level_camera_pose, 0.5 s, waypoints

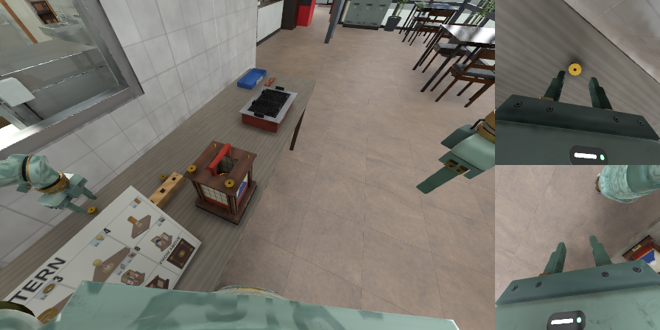R 390 287 194, 1 100 1, -90 1 -43, 46. L -596 561 282, 1 100 0, 10 0 100, 46. Base. Camera 1418, 0 77 64, 100 0 0
R598572298501600501410501457046 L351640320501600500510500600046 B500500500

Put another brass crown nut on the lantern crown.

L350649319500600500510500600046
